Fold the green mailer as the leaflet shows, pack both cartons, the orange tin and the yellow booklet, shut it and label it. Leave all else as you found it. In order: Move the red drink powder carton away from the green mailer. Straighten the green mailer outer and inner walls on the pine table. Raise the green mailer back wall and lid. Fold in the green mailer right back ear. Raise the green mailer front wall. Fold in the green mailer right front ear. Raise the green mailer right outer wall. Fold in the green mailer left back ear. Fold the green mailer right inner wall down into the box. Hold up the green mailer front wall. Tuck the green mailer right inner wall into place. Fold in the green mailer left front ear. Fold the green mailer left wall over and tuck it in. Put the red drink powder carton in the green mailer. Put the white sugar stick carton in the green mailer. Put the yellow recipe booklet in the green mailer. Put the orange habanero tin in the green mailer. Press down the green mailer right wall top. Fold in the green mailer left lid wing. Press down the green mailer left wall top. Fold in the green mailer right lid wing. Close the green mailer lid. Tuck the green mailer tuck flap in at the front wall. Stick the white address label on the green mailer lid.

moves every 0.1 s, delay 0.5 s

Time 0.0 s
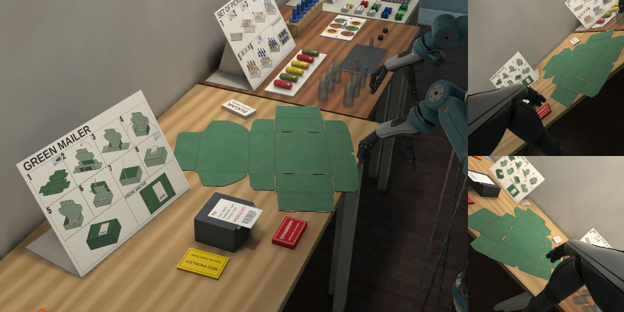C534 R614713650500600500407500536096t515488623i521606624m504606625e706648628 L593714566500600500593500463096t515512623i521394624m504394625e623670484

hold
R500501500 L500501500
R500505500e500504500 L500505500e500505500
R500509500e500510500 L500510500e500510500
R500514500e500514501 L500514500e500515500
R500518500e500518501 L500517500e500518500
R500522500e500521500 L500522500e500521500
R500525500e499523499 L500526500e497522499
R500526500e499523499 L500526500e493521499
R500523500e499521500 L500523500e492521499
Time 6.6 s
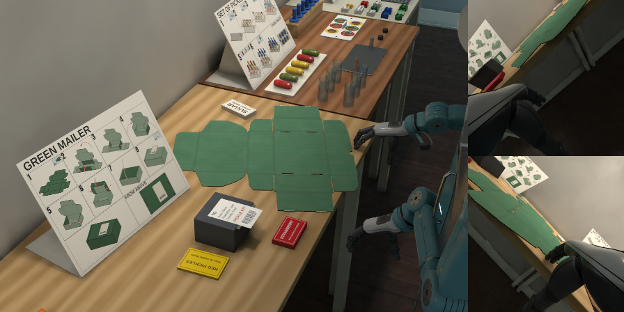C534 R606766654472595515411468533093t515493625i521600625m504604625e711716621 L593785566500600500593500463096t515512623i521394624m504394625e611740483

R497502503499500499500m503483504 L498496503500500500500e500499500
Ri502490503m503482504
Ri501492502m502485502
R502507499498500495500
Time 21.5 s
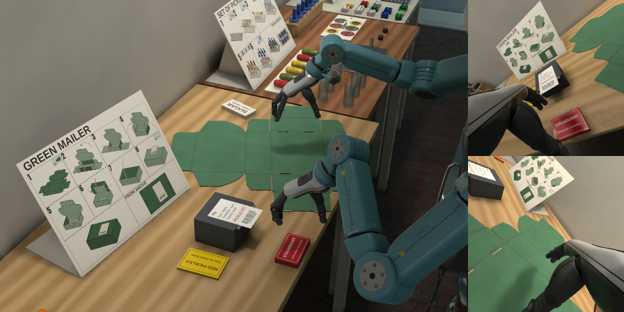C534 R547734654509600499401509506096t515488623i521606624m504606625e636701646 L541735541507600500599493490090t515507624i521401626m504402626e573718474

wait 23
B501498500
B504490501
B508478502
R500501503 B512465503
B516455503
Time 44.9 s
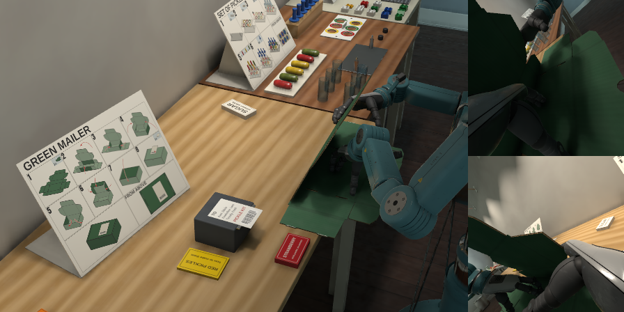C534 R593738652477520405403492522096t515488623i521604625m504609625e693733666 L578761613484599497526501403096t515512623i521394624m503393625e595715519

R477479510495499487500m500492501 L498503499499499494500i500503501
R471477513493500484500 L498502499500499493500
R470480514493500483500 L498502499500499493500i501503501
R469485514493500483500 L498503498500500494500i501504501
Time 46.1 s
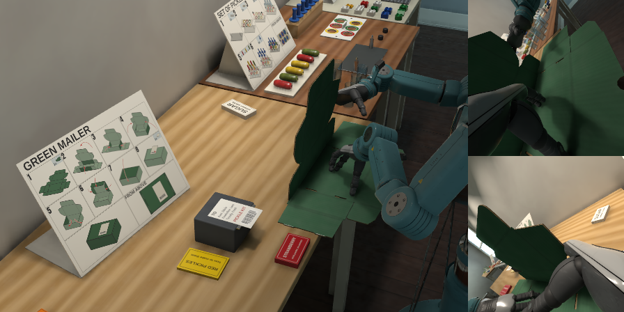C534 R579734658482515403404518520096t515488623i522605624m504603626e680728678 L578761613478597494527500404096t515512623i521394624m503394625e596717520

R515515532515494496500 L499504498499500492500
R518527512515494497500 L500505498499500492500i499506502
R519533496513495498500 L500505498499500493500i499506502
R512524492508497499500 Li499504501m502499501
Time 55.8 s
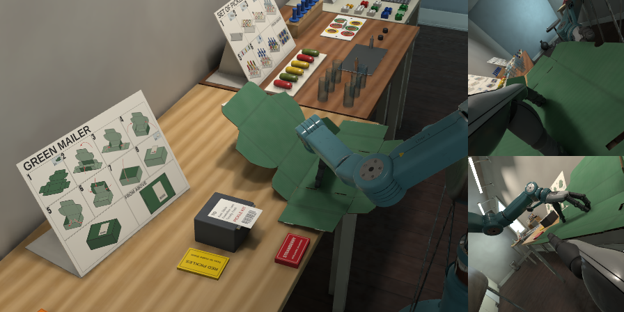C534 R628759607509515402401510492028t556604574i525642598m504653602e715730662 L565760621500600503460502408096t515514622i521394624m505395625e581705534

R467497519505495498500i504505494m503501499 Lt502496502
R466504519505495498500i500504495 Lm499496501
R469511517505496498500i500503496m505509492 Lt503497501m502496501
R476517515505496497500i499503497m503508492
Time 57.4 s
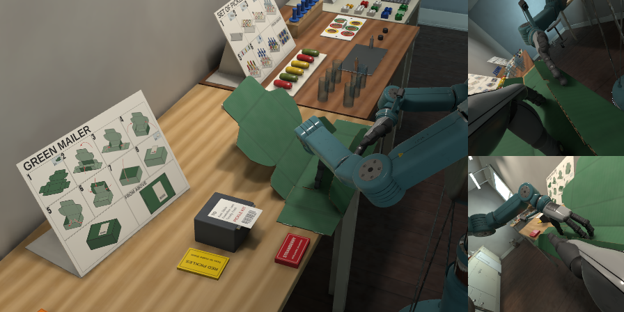C534 R610746620530527409406523476030t555604574i527645596m507654601e690729679 L564761621500600503461502408096t516512623i522394624m503390625e581705535

R524506543499491496500i500499500m504495507 Lm503508502
R519505545500491496500m503496504 Lt501498500
R515505546500491496500i500499500 Lm502508502
R514505547500491496500m501500500 Lm502509502
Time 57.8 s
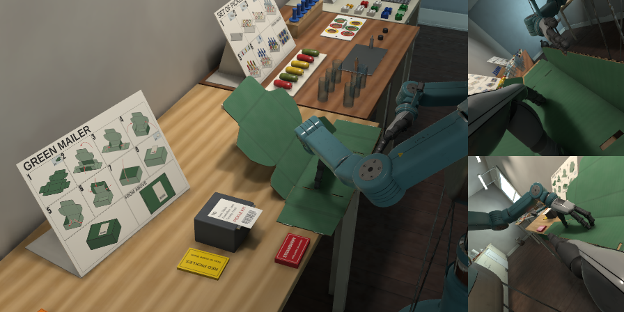C534 R627744625536524410408524470033t555604574i527645596m500659594e704725685 L564761621500600503461502408096t516513623i522394624m504391625e581705535

R507507547499493497500m500499500 Lt501497501
R499511545500495498500
R497509530500497499500 Lt500496501m502510502
R498504512m500505494
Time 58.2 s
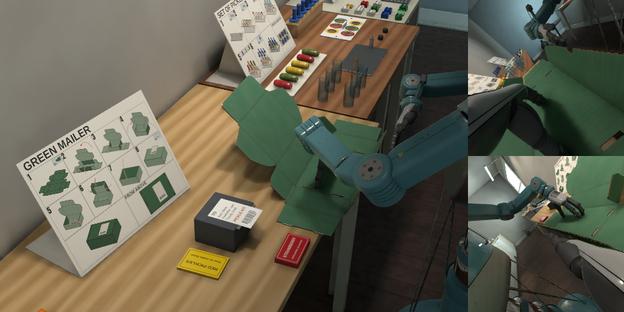C534 R639747642548522415414529458029t555604574i527643597m504652604e707719693 L565761621500600503461502408096t516513623i522394624m504392625e581705535

Rm500506493 Lt500495501
Lm502510502
Lm502511502
Rm500499500 Lt501497500
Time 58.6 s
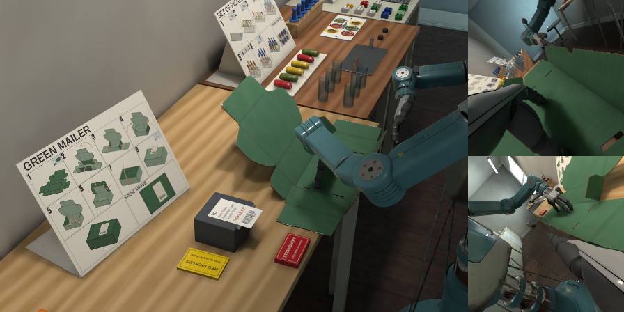C534 R643750662557519420420532450026t555604574i527643596m504648608e701716699 L565761621500600503461503408096t516512623i522394624m504392625e581705535

hold
Rm500504495 Lm502511502
hold
hold
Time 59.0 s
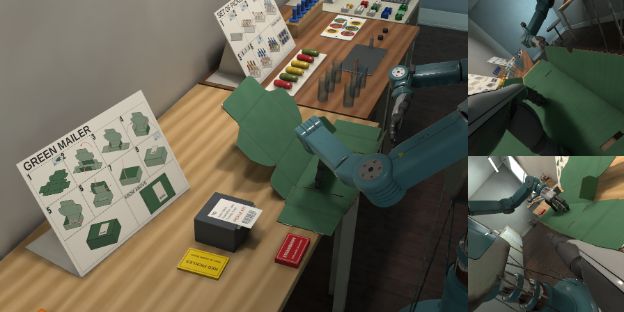C534 R643751665558518421420532449027t555604574i527643596m504650606e699715699 L565761621500600503460502408096t515510623i522394624m504392625e581705535

Lm502511502
Rm500499500
Rm500503496 Lm501511502
hold
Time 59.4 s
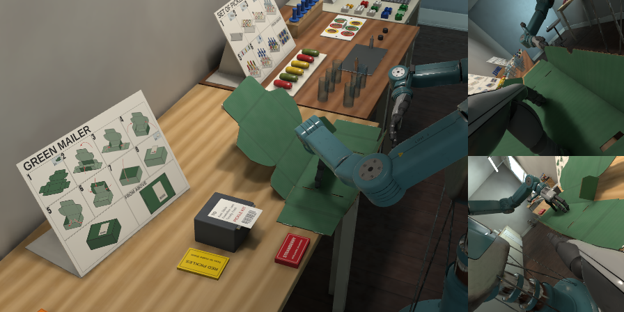C534 R643751665558519421420533449027t555604574i527643596m504649608e699715699 L565761621500600502460502408096t516509623i522394624m505393625e581705535

hold
L501508496
Lt500498500
hold
Lm501511502
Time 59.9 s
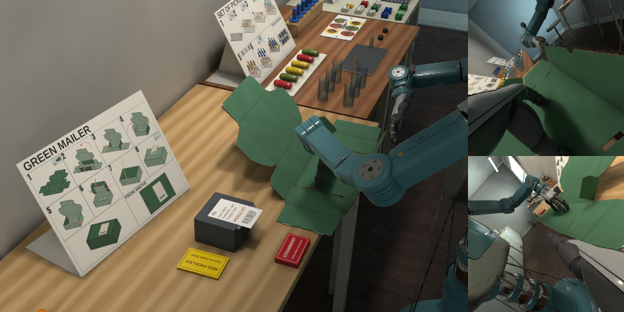C534 R643751665558519421420533449026t555604574i527643596m504648608e699715699 L565761621500600503460502408096t516510622i522394624m505393625e581705535

R498499501
R487497505500499500500
R473494509500498500500
R465492510 Lm502511502
R464492509500498500500i500501500m500499500
R466493500m500503496
R469494489
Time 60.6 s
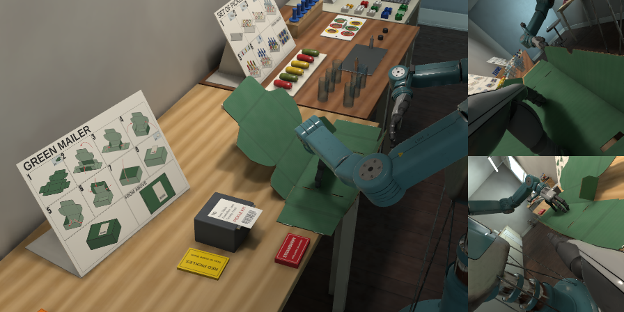C534 R642751665558519421420533449027t555604574i527643596m504650606e699715699 L565761621500600503460502408096t516509622i522394624m504393625e581705535

R475496478
R481498470
R486499466
R488500466m500504495
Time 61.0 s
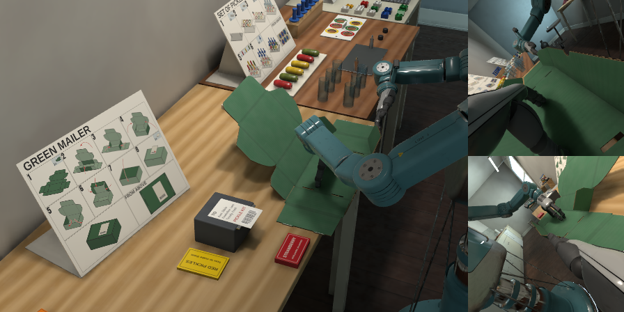C534 R630748669560518422422533447027t555604574i527643597m504649607e685716699 L565761621500600503460502408096t516509622i522394624m504394625e581705535

R493501470m501504494
R499503475m501504494
R501503485m501504494
R500501497m501504494 Lm501510501
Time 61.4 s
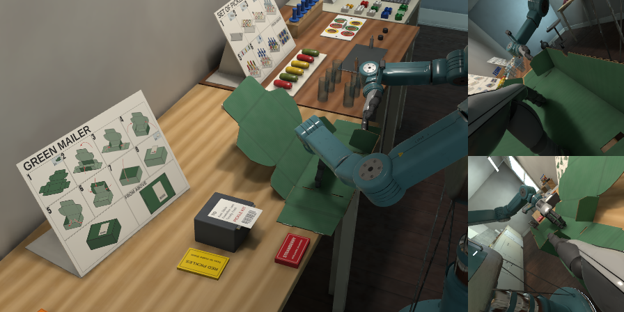C534 R619746662561518423422533447027t555604574i527644597m504650607e676717696 L565761621500600503460503408096t516509622i522394624m504394625e581705535

R501498519500499500500m500503494
R502495540m500503494
R505494551m500503494
R509495551500500500500m499501498
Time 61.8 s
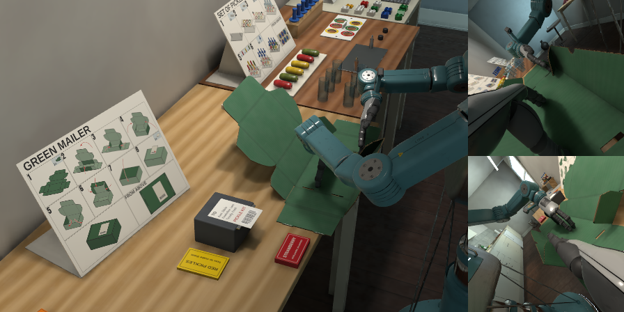C534 R616746649561519423422533447028t555604574i527644597m504651605e675720691 L565761621500600503460503408096t516509622i522394624m504394625e581705535

R515499545503501505500m499500499
R520502536506503512500 Lm501508502
R523506523509504519500m500500499
R524509513511505523500m500501499
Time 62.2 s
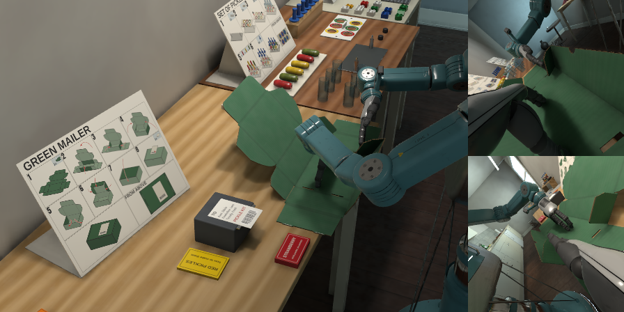C534 R616746656561519423422532446029t555604574i527644597m505653603e675718694 L565761621500600502460502408096t516509622i522394624m504395625e581705535

R522512508513506525500m500501499 Lm500508502
R520513507513507526500
R518514507512507527500m500502498 Lm500507502
R517514507512506527500
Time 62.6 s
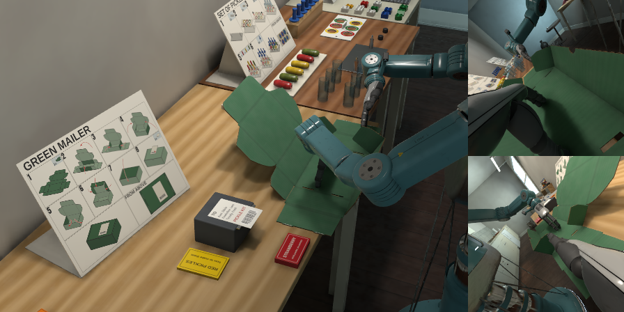C534 R623745675557527422418528450028t555604574i527644597m504650606e679714701 L565761621500600502460502408096t516509622i522394624m504395625e581705535

R514515508513506526500m500502498
R512515509513506526500m500501498
R510515510513506526500m500501498
R508515511513506526500m500501499 Lm501506501
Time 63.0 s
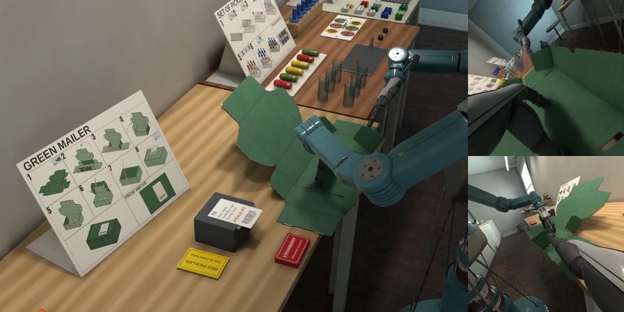C534 R631751679534558426408504460028t555604574i527644597m504650606e701713702 L565761621500600503460503408096t515508622i522394624m504395625e581705535

R506515513513507526500m500501499
R504514514512507527500
R502513515513506527500m500501498
R501511515513506525500
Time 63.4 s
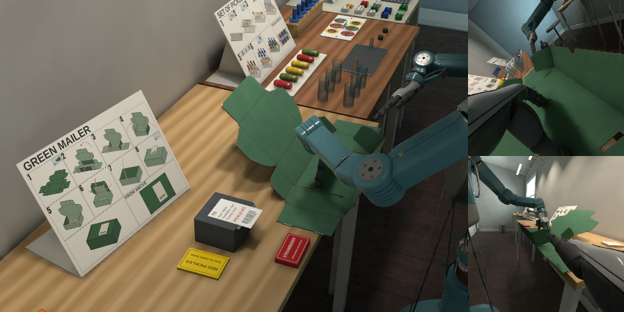C534 R636758683500579438409474467028t555604574i527644597m504652605e719713694 L565761621500600503460503408096t515508622i522394624m504395626e581705535

R500507510509504516500m500502497 Lm501505501
hold
hold
hold
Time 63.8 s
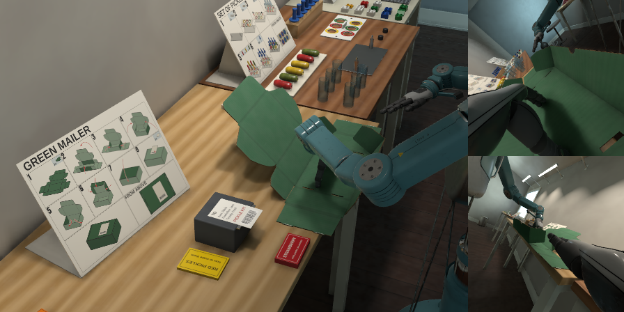C534 R638764690463581455422447468028t555604574i527644597m504651605e726719680 L565761621500600503460502408096t515508622i522394624m504395625e581705535

hold
R499501500500500500500
Rt506496502i499497503m500499501 Lm500505502
Rt521476515i498488513m500491508
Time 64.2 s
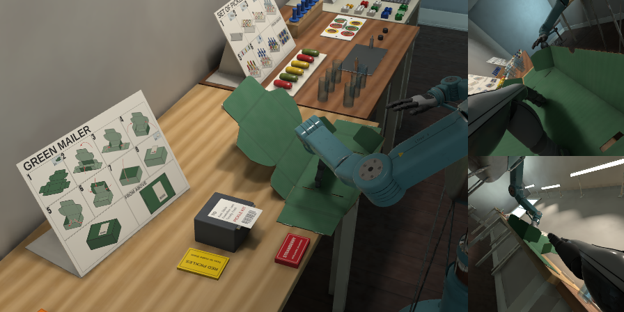C534 R638767694441574468435433465029t555604574i527644597m504653602e724723673 L565761621500600502460502408096t515508622i522394624m504394625e581705535

Rt519447533i496475521m500476517
R500500500t492421545i496468522m500470518 Lt501500500
Rt448410535i497477514m500471513
Rt447435518i498488506m500476507 Lm501504501
Rt461468503
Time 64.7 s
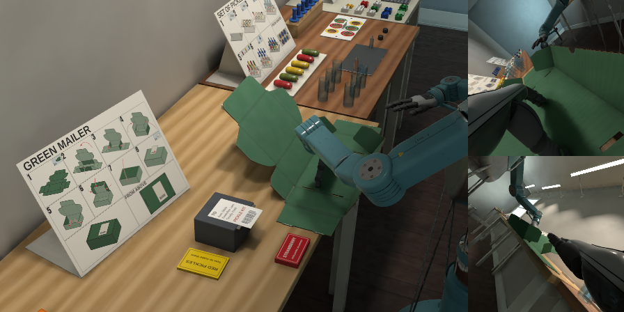C534 R637767694441574468435433465030t557603575i527643598m504653602e724723673 L565761621500600502460502408096t515508622i522394624m504394625e581705535

Rt484485497
Rt492493498
hold
hold
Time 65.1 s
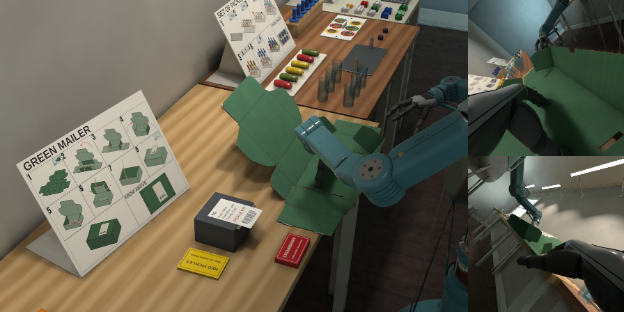C534 R638767694441574468435433465076t557525622i522610623m504621622e724723673 L565761621500600503460503408096t515508622i522394624m504394625e581705535

hold
hold
hold
Lm500503501
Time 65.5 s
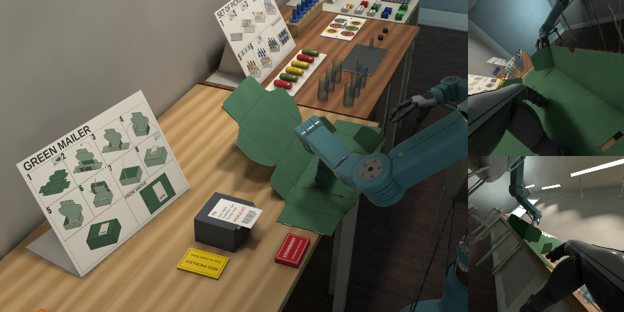C534 R638767694441574468434433465096t518489624i521604625m504607625e724723673 L565761621500600502460502408096t516508622i522394624m504394625e581705535

hold
hold
Lm500503502
hold
hold
Lt501500500
hold
Lm500503501
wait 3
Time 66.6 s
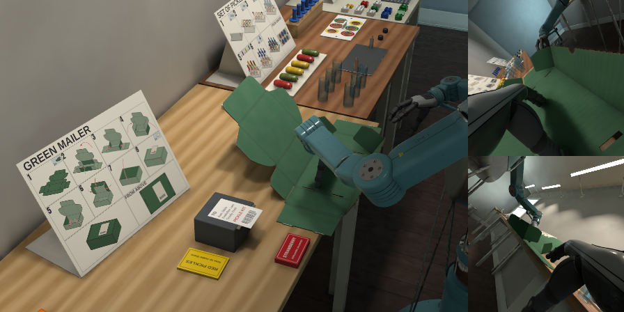C534 R638767694441574468434433465096t516488623i521604625m504607625e724723673 L565761621500600503460503408096t516508622i522394624m504394626e581705535

hold
hold
Lm500502500
hold
hold
Lt502500500
hold
hold
Lm501503502
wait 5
Lt501500500m500503501
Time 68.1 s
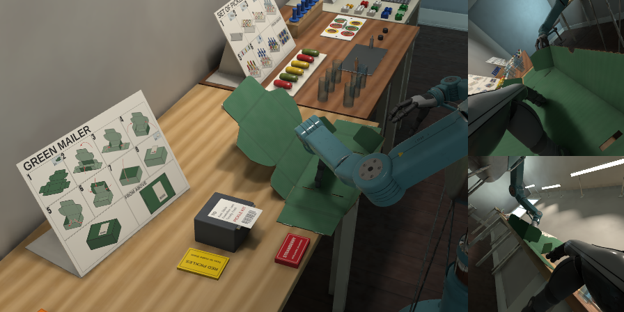C534 R638767694441574468434433465096t516488623i521604625m504607625e724723673 L565761621500600502460502408096t516508622i522394624m504394625e581705535

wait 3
L506508496
L511508495497501500500t500500501
L515508494497502500500
L516508494497502500500t500499500
L511508495m503502501
L506508496
Lt502499500m504502501
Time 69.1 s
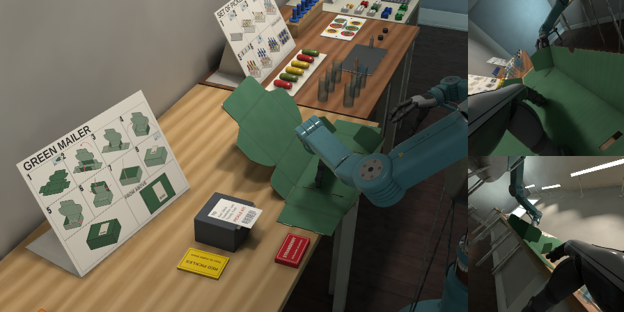C534 R637767694441574468434433465096t516488623i521604625m504607625e724723673 L565761621500600503460502408096t516508622i522394624m503394625e581705534

hold
Lm505503501
hold
hold
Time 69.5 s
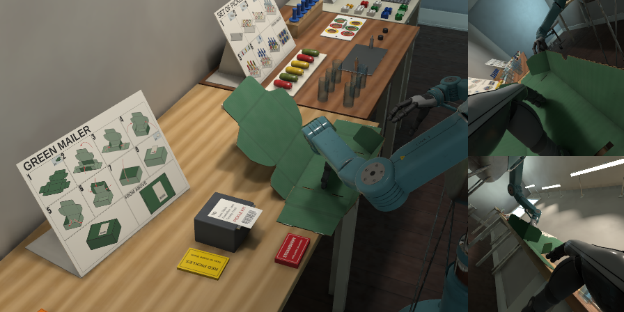C534 R637767694441574468434433465096t516488623i521604625m504607625e724723673 L569761620499600503459502409096t515509622i522394624m502394625e582706532

Lm504503502
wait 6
Lm504503501
hold
hold
hold
Lm503503500
hold
hold
L515501502495499495500m502503501
L527495507493497490500
L535495511493496487500t499502501m501502501
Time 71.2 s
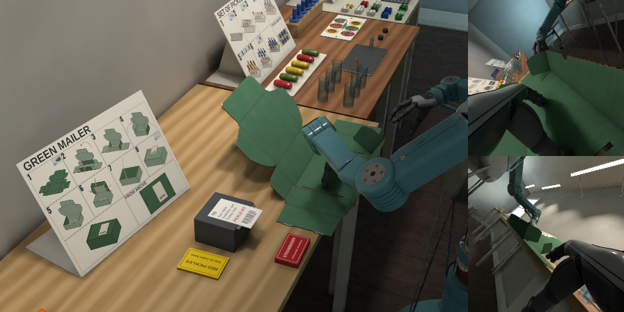C534 R637767694441574468434433465096t516488623i521604625m504607625e724723673 L569761620500600503459503409096t516509622i522394624m505393626e582706532

L536498511494495487500t499504501m499499500
L531502504496496492500m498498500
L524502497t499501500m498498500
L518502494500501499500
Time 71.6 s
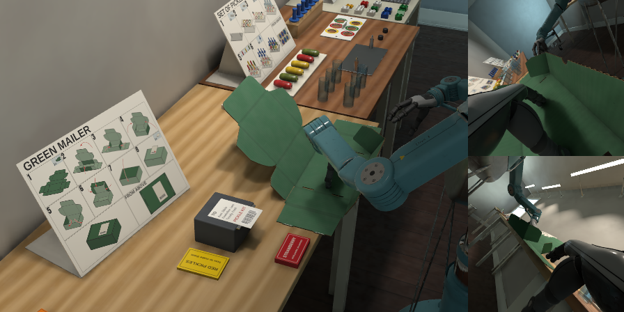C534 R637767694441574468434433465096t516488623i521604625m504607625e724723673 L574760620505600499460501408096t517508622i522394624m506395625e582706532

L515502494500502499500m499499500e501500493
L513501495499502499500
L510501495499502500500m499500500
L506501497
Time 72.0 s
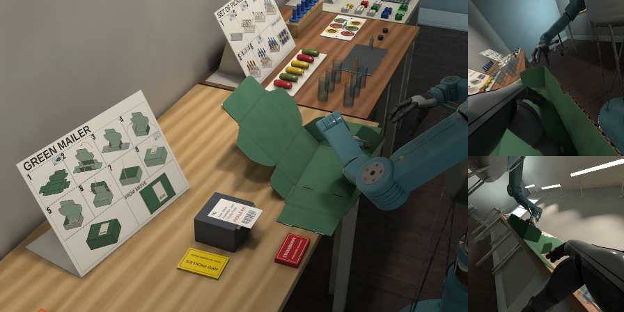C534 R637767694441574468434433465096t516488623i521604625m504607625e724723673 L588760623519598493465500406096t516512623i522394624m505395626e584709536

L499501500
L483498505500500501500i500501500m500501500
L466495509501500503500
L458495505503501507500
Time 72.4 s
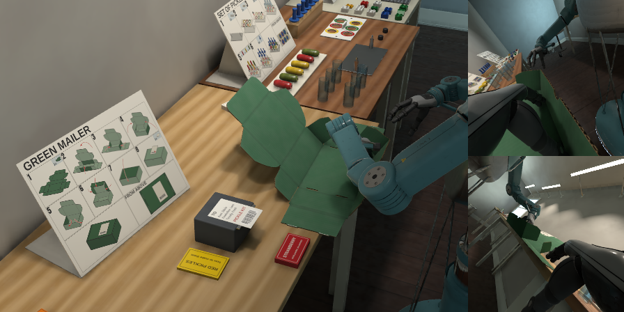C534 R637767694441574468434433465096t516488623i521604625m504607625e724723673 L594760621519598493464500407096t515512623i521394624m504393625e585709533

L457498497504501510500i500499500
L459502493504501512500
L463504494504501511500
L477509496503501507500
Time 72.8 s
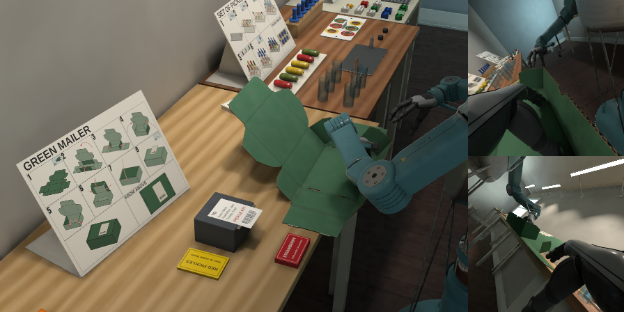C534 R637767694441574468434433465096t516488623i521604625m504607625e724723673 L590759621518598493463500407096t515512623i521395624m504393625e584709533

L492513498
L500510500
hold
hold
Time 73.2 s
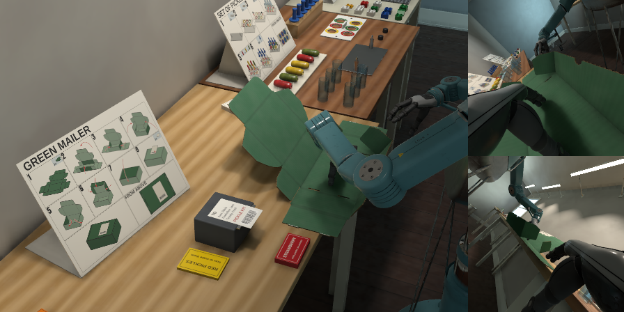C534 R637767694441574468434433465096t516488623i521604625m504607625e724723673 L572759621504600498461500408096t515512623i521394624m504394625e581705534

hold
hold
Lt501500500
Lm498499502
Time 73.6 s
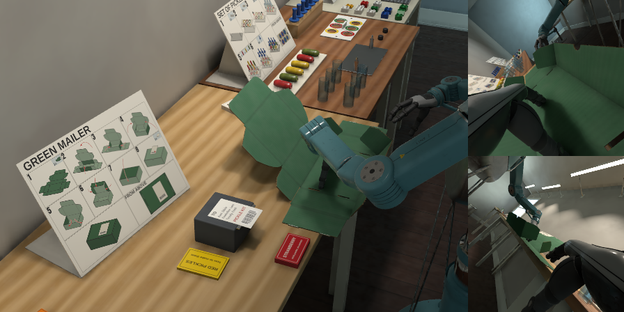C534 R638767694441574468435433465096t516488623i521604625m504607625e724723673 L567761620500600502461502408096t515512623i521394624m505394624e582706534

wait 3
Lt500499500m498498501
R499506500
R499526499499500501500 Lm497498501
R495539495e480510499
R484531485500501501500e481510495 Lt501499500m497498500
R476515478 Lt501498500
